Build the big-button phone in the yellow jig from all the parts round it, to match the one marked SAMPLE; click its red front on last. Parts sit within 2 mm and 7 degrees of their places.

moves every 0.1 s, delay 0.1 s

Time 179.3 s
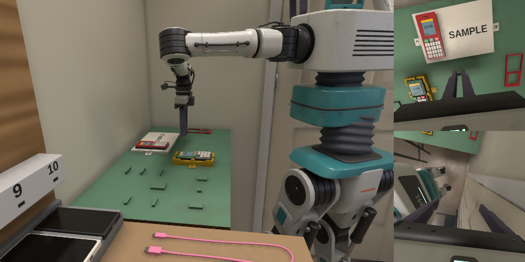C518 R604475527512599500510499600128e669427518 L489586493499600500516500599014e486496421

L521501434e530503435
L520501437499499499500e536502439
L517500446
L514501456
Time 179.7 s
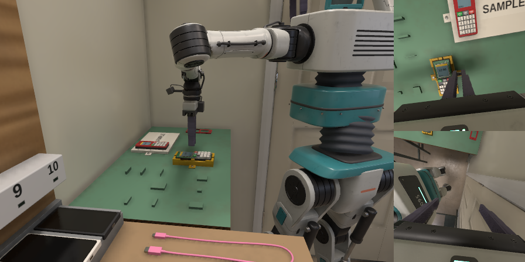C518 R605475527512599500510499600128e669427518 L497586466500600501515500599014e501497394

L510502469
L506504480
L503505490
L501504496
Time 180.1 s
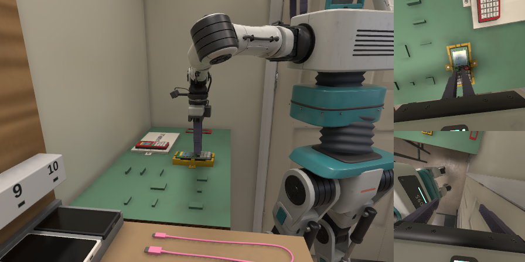C518 R605475527512599500510499600128e669427518 L500588457500600500515500599014e509494387

L500502499
hold
hold
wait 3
L499502501500499500500
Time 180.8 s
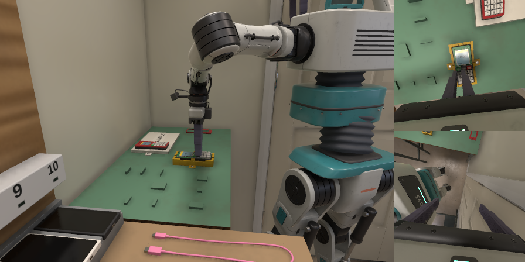C518 R605475527512599500510499600128e669427518 L500588456500600499515501599014e508494387

L499503501
L499502500500499500500
L500501499500499500505
Le501503498
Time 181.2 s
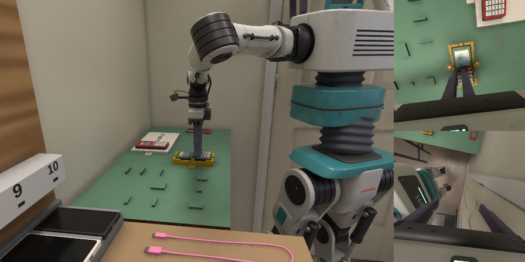C518 R605475527512599500510499600128e669427518 L500589456500600499513501599014e508494387

L500501500
hold
hold
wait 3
L500496504500500500540
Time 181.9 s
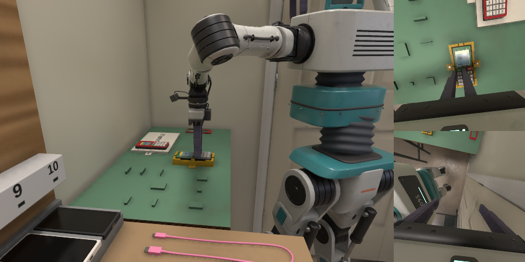C518 R605475527512599500510499600128e669427518 L500590456500600499513501599019e508495387

L500493509500501500540
L501494520500501500540
L501496533500500500540
L500498547500501500540
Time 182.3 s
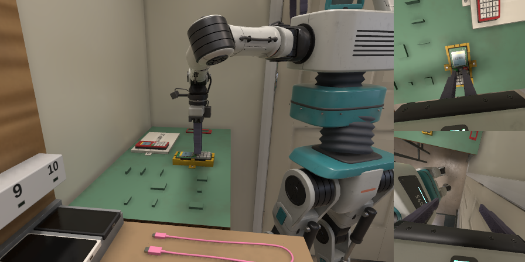C518 R605475527512599500510499600128e669427518 L500587465500600499514501599038e501496394

L500500559500501500528
L501500567500501500500
L501500571
L501500572501501500500
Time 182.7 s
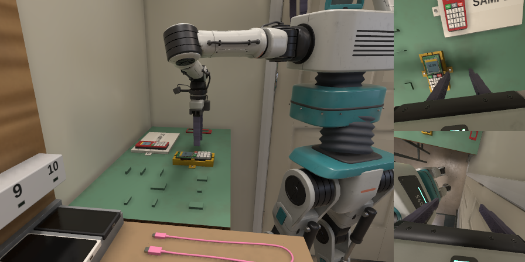C518 R604475527512599500510499600128e669427518 L501587490500600499515501599066e485497425

Re500500501 L501500572501502500500e489495574
L501500572
L499500573501502501500
L501504568
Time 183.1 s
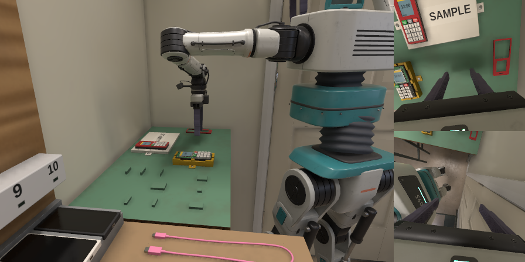C518 R605475527512599500510499600128e669427518 L501587526500600498517502598066e484495458

L501507563
L500511551502501500500
L500514538e515508535
L499513523501501501500e511506522
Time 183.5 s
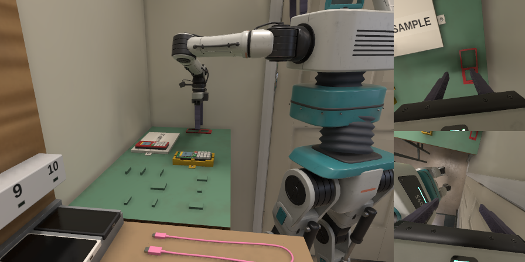C518 R605475528512599500510499600128e669427518 L502591548500600499518501598066e491499480

L499510512501501501500e506503510
L499505504
L499502501
hold
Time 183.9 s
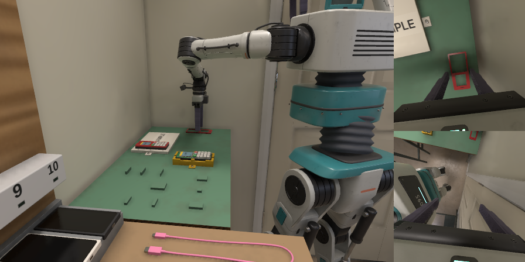C518 R604475527512599500510499600128e669427518 L502594553500600499519501598066e493500483

hold
hold
hold
hold
L500505500
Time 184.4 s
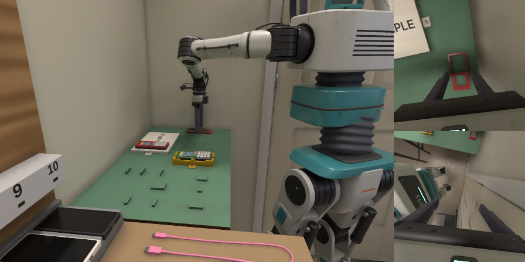C518 R605475527512599500510499600128e669427518 L502594553500600500519500598066e493500483

L501510500500499500500
L501509500
L500504500500500500489
L500502500
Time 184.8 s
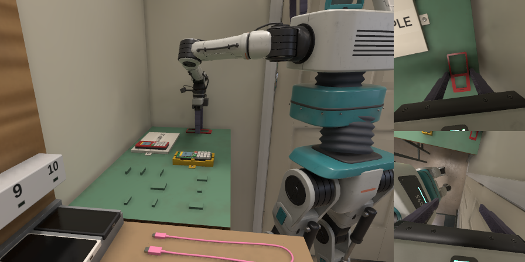C518 R605475527512599500510499600128e669427518 L502598553500600499518501598066e494501484

L500501500500501500500
hold
hold
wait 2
L500492500
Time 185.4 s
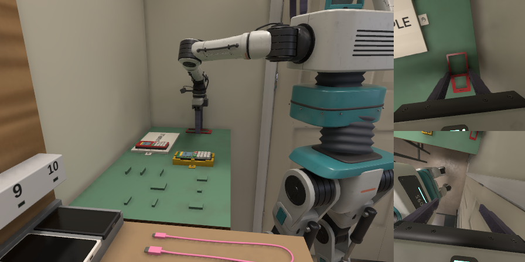C518 R605475527512599500510499600128e669427518 L502598553500600499519501598058e494501484

L500483498500499500500
L500479493500493500500
L499479487500486500500
L499484479500479500500
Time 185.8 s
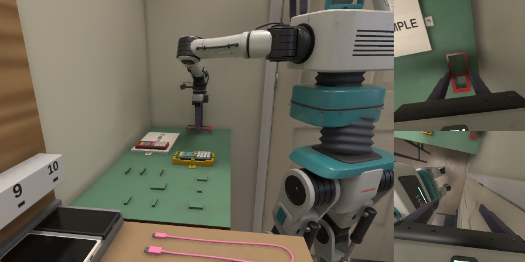C518 R605475527512599500510499600128e669427518 L502591551500600500512500599058e491497480

L498491470500471500500
L498496461500461500500
L498499454500454500500
L497500449500449499500
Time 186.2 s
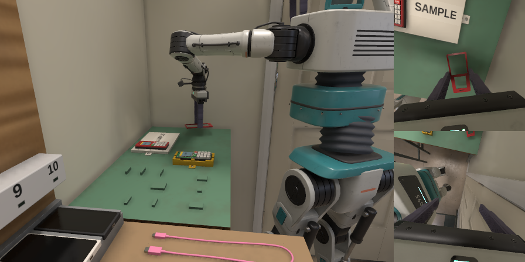C518 R605475527512599500510499600128e669427518 L501587533499600500453499588058e485496463

L497500446500446499500
L497500445499444499500
L497500445499444499500
L498500445499445500500
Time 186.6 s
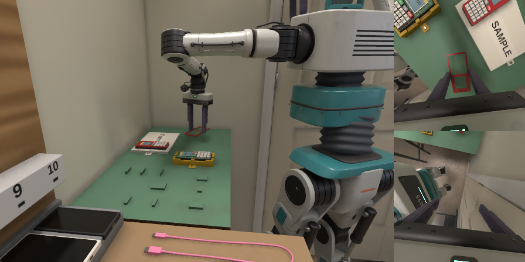C518 R605475527512599500510499600128e669427518 L499587512500600500406500534058e483497439

L498500445499445500500
L497500445499444500500
L497501446499445500500e522503443
L497500449500448500500e526504445
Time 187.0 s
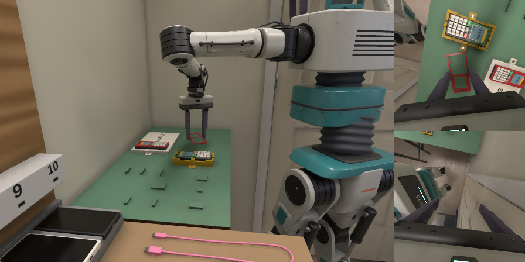C518 R605475527512599500510499600128e669427518 L498587487499600500413499451058e489497413

L498500452500451500500e529503451
L499500458499458500500e528502459
L499501467499467500500e524502469
L498502476499476500500
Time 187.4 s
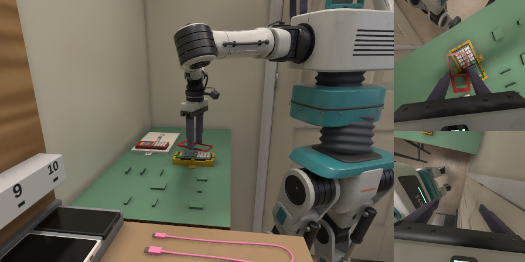C518 R605475527512599500510499600128e669427518 L497587467499600500465500406058e502498394

L499504484499484500500
L499504491500491500500
L499504497
hold
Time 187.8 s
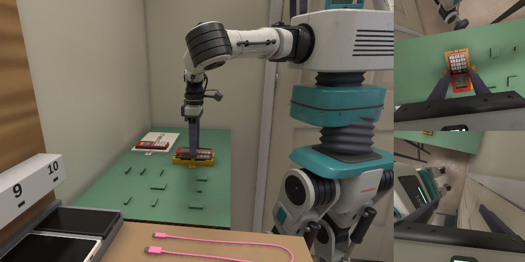C518 R605475527512599500510499600128e669427518 L497588461500600500486500401058e505498390

L500501500499500500500
hold
hold
hold
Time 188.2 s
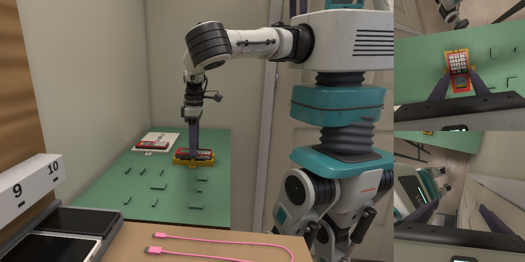C518 R605475527512599500510499600128e669427518 L496589461499600499486499401058e505498390

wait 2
L500503500500500500490
L500505500
L500505501
L500505501
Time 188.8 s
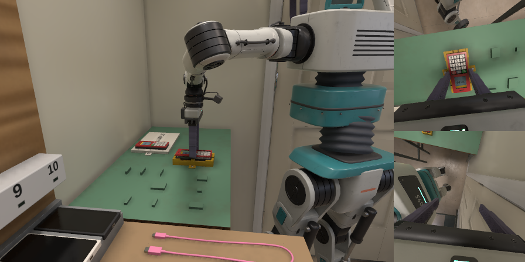C518 R605475527512599500510499600128e669427518 L496590461500600499486499401057e504498391

L500505500
L500505500
L500507500
L500510499
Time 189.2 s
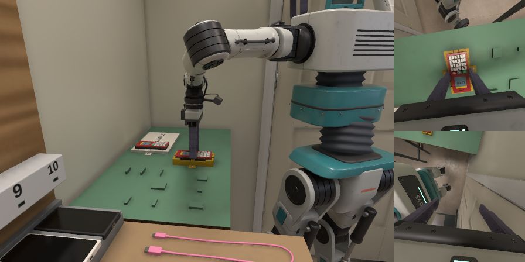C518 R605475527511599500510499600128e669427518 L496591461499600499486499401057e504498392

L500511499
L500511499
hold
hold
L500507499
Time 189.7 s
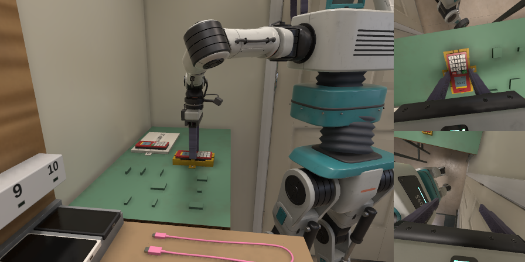C518 R605475527511599500510499600128e669427518 L496591461499600500486499401057e504498392

L500503499e502505498
L500499500e501503499
L500497500
L501496500
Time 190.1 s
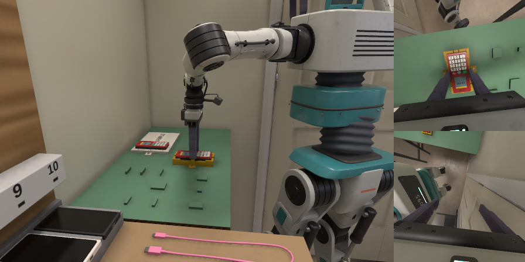C518 R604475527512599500510499600128e669427518 L496591461500600499486499401057e504498391

hold
L500499500
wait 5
L500502500
L500503500500500500513
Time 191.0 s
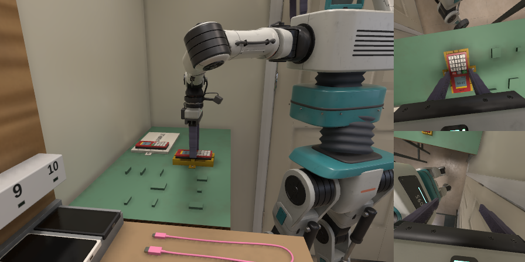C518 R604475527512599500510499600128e669427518 L497590461500600499486499401057e504498391

L500502500
hold
hold
hold
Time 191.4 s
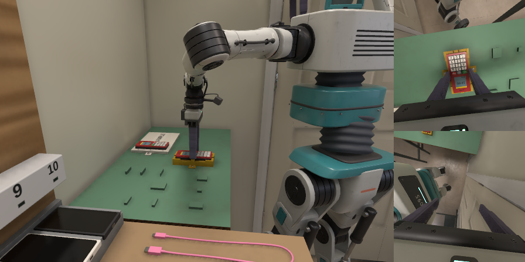C518 R605475527512599500510499600128e669427518 L497591461499600499486499401070e504498391

hold
L500499500
L500493500
L500485500
L500475500
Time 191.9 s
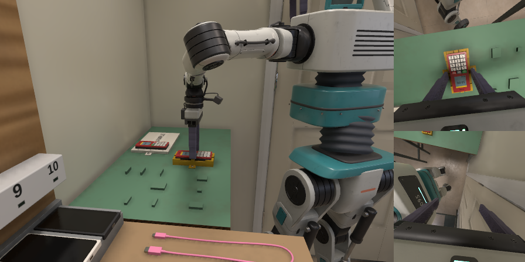C518 R604475527512599500510499600128e669427518 L497588461499600499486499401070e505498390

L500466500e508502492
L501462500e507504494
L500464500e505503494
L500472500
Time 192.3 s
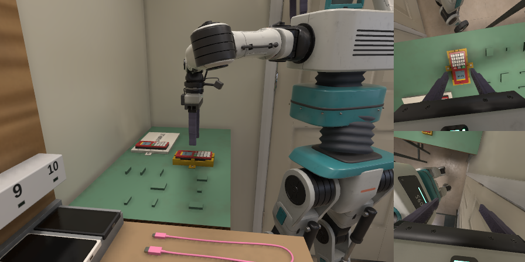C518 R605475527512599500510499600128e669427518 L497574461499600500486499401070e508499387

L500481500500500499500
L500491500
hold
hold
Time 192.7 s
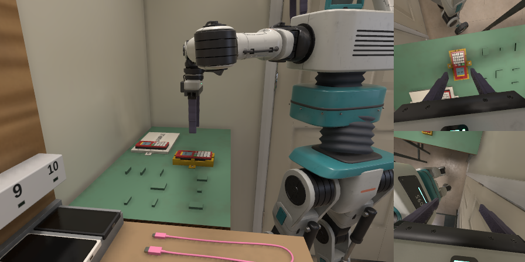C518 R605475527512599500510499600128e669427518 L497567461500600500486500401070e508499387

L500500500
hold
hold
hold
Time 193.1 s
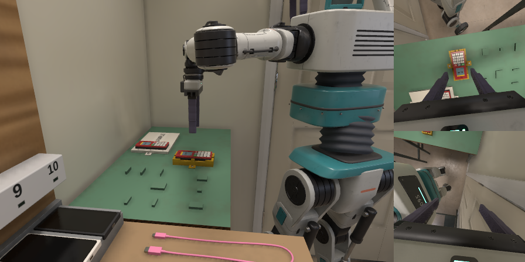C518 R605475527512599500510499600128e669427518 L497567461500600500486500401070e508499387

hold
hold
hold
hold
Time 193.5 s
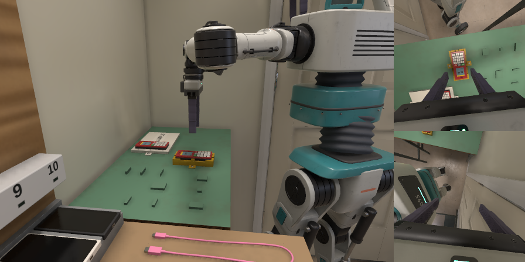C518 R605475527512599500510499600128e669427518 L497567461500600500486500401070e508499387

done
